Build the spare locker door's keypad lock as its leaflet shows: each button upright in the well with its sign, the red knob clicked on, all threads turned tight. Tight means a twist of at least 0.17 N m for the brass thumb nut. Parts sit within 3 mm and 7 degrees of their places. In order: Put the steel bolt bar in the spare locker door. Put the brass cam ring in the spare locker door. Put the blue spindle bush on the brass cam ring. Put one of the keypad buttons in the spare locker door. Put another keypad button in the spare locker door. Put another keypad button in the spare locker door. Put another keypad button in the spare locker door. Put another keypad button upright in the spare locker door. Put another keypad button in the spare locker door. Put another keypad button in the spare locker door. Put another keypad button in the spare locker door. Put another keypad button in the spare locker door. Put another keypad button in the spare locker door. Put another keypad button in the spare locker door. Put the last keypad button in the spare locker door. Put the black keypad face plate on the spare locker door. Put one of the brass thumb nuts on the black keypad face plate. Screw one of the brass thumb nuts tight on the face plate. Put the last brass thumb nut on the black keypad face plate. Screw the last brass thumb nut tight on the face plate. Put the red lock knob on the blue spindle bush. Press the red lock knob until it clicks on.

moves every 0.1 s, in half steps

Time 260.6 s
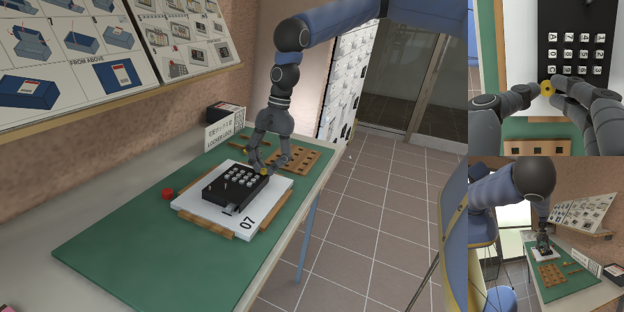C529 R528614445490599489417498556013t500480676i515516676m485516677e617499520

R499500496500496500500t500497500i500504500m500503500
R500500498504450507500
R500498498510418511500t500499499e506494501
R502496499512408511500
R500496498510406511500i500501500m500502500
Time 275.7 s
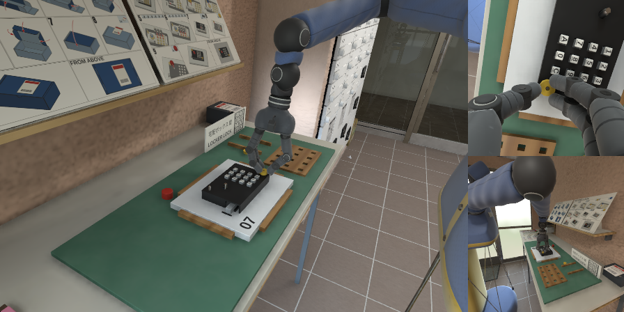C529 R528614446489599489409495542011t500481676i515514677m485515677e617499520

R499500496495538495500t500495500i500509501m500508501
R499500496500492500500t500495501i500508501m500507501
R500498498506446508500i500504501e506496499
R502496499510416511500m500501500
R502496499510406511500e508494502
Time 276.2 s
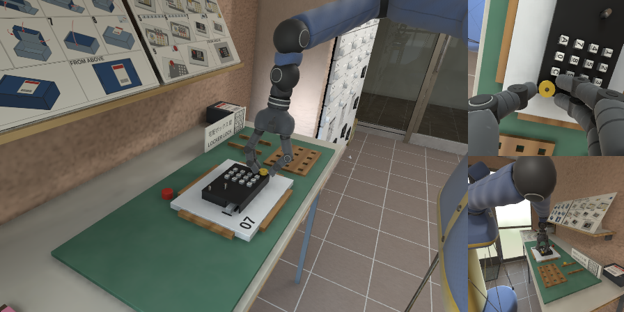C529 R528614445489599489403492524025t500476677i515523678m485523678e617499520

R500498498510406511500i500499500
R498498500510408511500e504494501
R498498500510408511500
R500498498509408513500e506496499
R500498498509408513500
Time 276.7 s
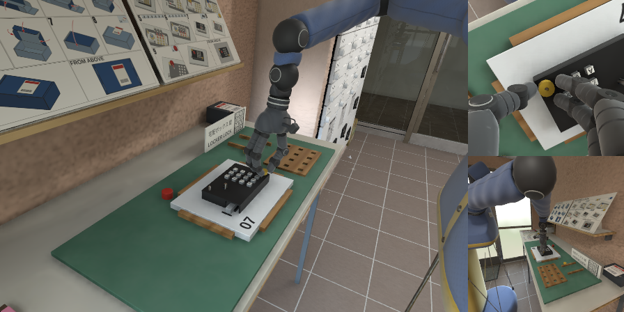C529 R528615446489599488422484440025t500476677i515523678m485523678e617497520

R499496498512406511500
R499496498512406511500e498496500
R499496498510408511500
R499496498509408513500e506492499
R499498498509408513500
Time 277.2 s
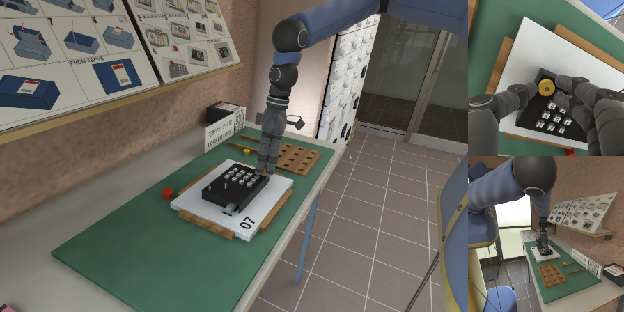C529 R527614446489599488499488401025t500476677i515522678m485523678e616495519

R499498496512408511500
R499498496512408511500e498494500
R499498496510408511500
R500496498510408511500e506494501
R501496496510408511500
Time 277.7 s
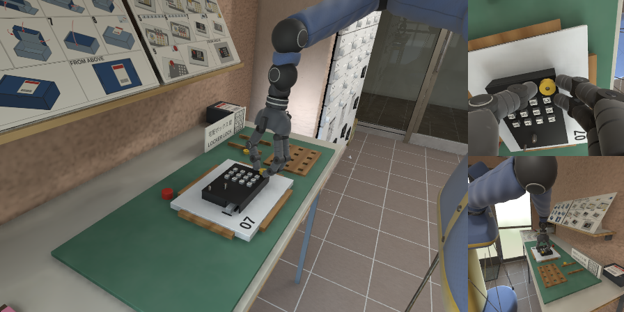C529 R527614446490599489576501435025t500476677i515522678m485523678e615493519

R501496496509408513500e504494499
R501498496509406513500
R501498496510406511500
R501498494512408511500e500494500
R501496494509408513500
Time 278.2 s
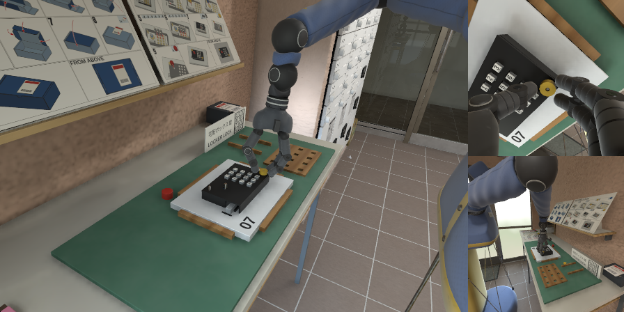C529 R527614445490599489597512518025t500476677i515523678m485523678e614491518

R501496496510408511500e504494501
R503498497510408511500
R501498496509408513500e504494499
R503498497509408513500
R503498497512408511500
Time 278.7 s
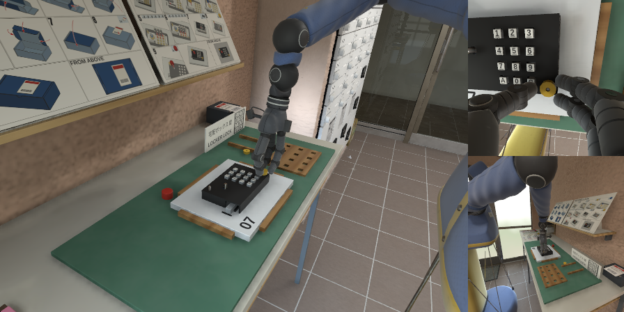C529 R527614445489599488546515587025t500476677i515523678m485522678e614489518

R503498497512408511500e502494500
R500496498510408511500
R500496498510408511500e508494502
R502498499510406511500
R502498499508430508500e506496501
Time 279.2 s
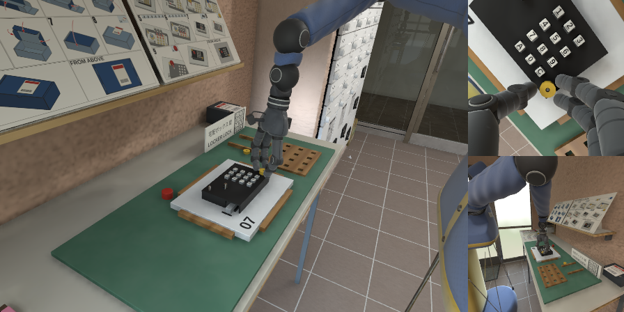C529 R528614445490599489460506592025t500476677i515523678m485523678e613487518

R502498499503470505500
hold
R501498496500500500500
Rt500501500i500499500m500499500
R499496498500502500500t500506500i500495500m500495500
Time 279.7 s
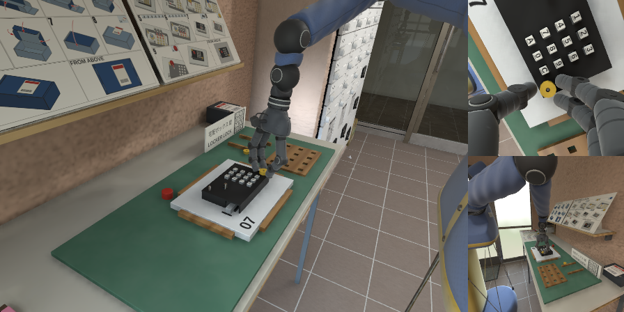C529 R528614445489599489448504585024t500476677i515522678m485522678e613486518

R499494498500508500500i500495500
R499494498500508498500t500506500i500495500m500495500
Rt500502499i500499499m500500499
R499498498497526497500t500504498i500498499m500498499
R500498498493564494500t500506497i500497498m500496498e510508502
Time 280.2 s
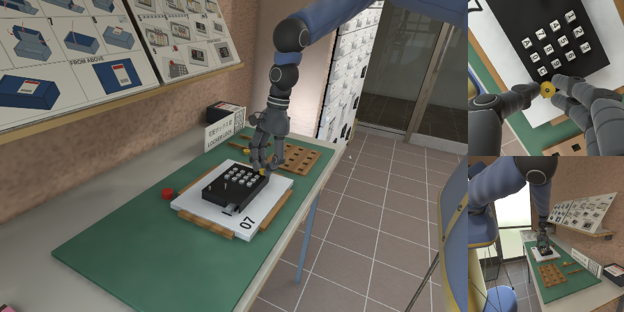C529 R527614445489599489458506591014t500481677i515517678m485519678e613486518

R500498498490586489500i500496499
R499498496490590489500t500506498m500496499
R499498498490592489500t500503499i500499500m500497499e506510501
R499498498491592487500
R499498498491592487500
